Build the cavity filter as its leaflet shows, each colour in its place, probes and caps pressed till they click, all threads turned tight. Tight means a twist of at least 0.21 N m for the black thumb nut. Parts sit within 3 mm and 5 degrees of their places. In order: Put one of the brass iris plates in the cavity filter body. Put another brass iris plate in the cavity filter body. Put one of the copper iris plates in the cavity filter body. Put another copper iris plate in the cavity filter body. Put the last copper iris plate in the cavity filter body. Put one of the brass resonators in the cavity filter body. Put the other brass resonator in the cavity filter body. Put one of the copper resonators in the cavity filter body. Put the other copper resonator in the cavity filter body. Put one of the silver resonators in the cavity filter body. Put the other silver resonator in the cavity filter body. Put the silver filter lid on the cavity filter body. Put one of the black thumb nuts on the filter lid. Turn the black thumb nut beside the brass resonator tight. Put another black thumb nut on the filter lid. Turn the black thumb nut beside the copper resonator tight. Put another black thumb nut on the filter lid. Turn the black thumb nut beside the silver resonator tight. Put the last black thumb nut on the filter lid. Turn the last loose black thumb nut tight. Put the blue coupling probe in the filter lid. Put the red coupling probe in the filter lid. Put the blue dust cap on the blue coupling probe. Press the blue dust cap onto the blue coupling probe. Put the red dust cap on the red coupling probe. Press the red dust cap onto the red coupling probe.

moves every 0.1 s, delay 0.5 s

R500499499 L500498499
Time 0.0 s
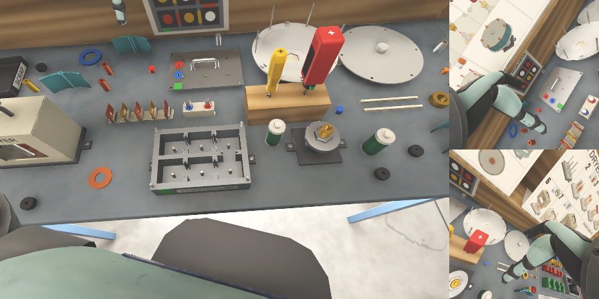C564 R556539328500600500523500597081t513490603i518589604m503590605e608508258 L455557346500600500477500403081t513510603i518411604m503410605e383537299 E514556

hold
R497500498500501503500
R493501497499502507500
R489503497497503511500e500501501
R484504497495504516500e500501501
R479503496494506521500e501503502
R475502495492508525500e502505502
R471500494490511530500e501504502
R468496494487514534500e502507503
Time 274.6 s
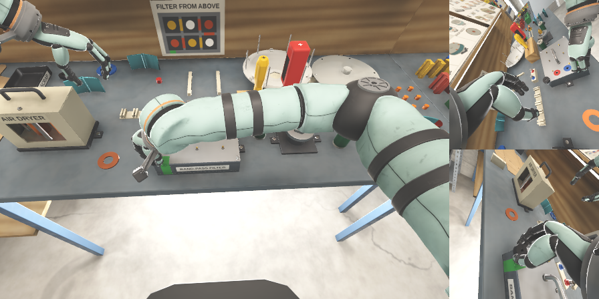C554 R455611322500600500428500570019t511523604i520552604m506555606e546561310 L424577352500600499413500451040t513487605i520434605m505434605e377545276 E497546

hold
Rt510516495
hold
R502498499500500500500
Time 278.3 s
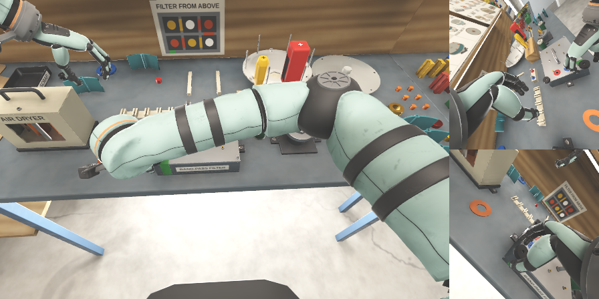C554 R454611322499600501484499599042t512512604i520566605m505566605e532557307 L424577352500600499413499451040t513487605i520434605m505434605e377545276 E497546

R502498499500458501500t501510498i500495499m500495499
R501498499500458500500t500502500i500499500m500499500
R500498499500463500500t500499500
R500498499500479501500
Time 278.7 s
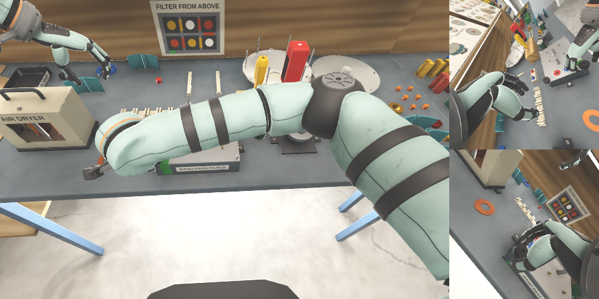C554 R454611322500600500472500596038t513514604i520564605m505564605e535558308 L424577352500600499413500451040t513487605i520434605m505434605e377545276 E497546

R501498500
hold
Rt500504500i500496500m500496500
Ri500495500m500495500
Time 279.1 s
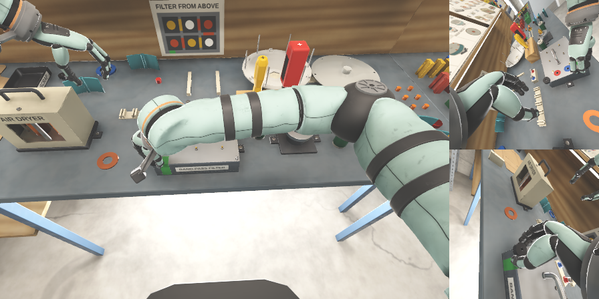C554 R455611322501600501420500561029t513520604i520561605m505561605e547562310 L424577352500600499413499451040t513487605i520434605m505434605e377544276 E497546

Rt500505500i500495500m500495500
Rt500504500i500495500m500495500
Rt500504500i500495500m500495500
Rt500504500i500495500m500495500
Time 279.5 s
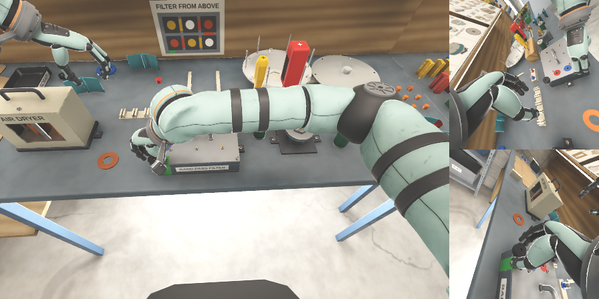C554 R455611322500600501411500545035t513516604i520563605m505563605e550563310 L424577352500600499413499451040t513487605i520434605m505434605e377545276 E497546

Rt500501500i500499500m500499500
Rt501509498i499496499m500496498
Rt502517495i499493497m500492496
Rt502520494i499491497m500490496
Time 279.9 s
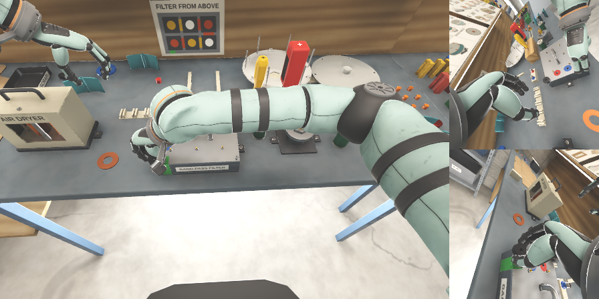C554 R455611322500600501411500545025t513520604i520557605m505558605e550563310 L424577352500600499413499451040t513487605i520434605m505434605e377544276 E497546

Ri499491497
Rt502520494i498490497m499489496
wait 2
R501498499500514500500
R501498499500529500500
R501498499500534500500
R502499499500534500500
R502498499500534500500t508519494
R501498499500534500500
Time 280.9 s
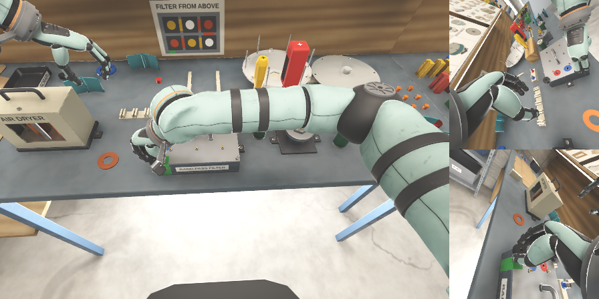C554 R455611322500600501411500545020t513523604i520554605m505556605e550563310 L424577352500600499413499451040t513487605i520434605m505434605e377544276 E497546

R501498499501535500500t512519494
R502498498501533500500
R501498498500520500500t517519494
R500498498500507500500t518518494i497488496
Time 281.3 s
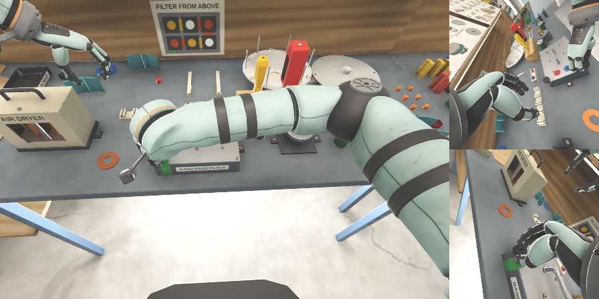C554 R455611322500600500441500581018t507524604i520554605m505555605e543561310 L424577352500600499413499451040t513487605i520434605m505434605e377544276 E497546

R499498497
hold
R497498497499502500500t517518494m500495498
R498498497499512500500
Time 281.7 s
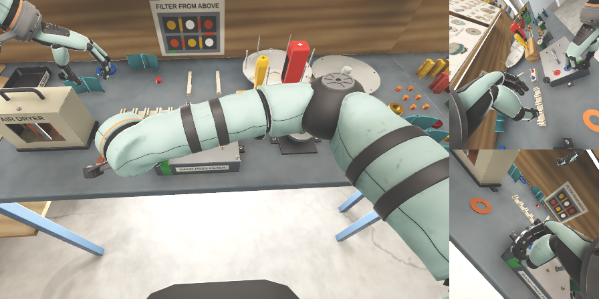C554 R455611322500600501488499599017t503525603i521555605m505554605e532557307 L424577352500600499413499451040t513487605i520434605m505434605e377544276 E497546

R498498497500520500500t513514496i498490497m500496498
R497498497500514500500t505504499i499497499m500499499
Rt500499500i500501500m499500500
R498498498i500501500m500500499
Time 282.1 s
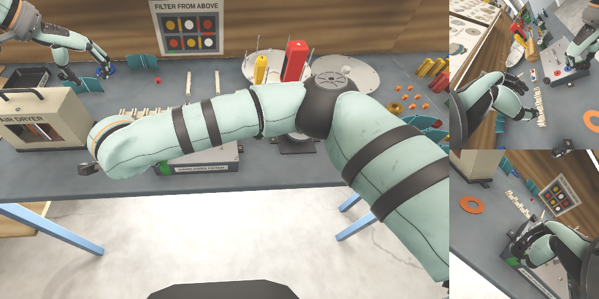C554 R455611322500600501494499600015t505526603i520555605m505552604e530556307 L424577352500600499413499451040t513487605i520434605m505434605e376544275 E497546

Rt500499500i500502500m500500499
R500498498t501498500i500502500m501501500
Rt502494500i500505500m500504500
Rt506488501i500509500m501511501
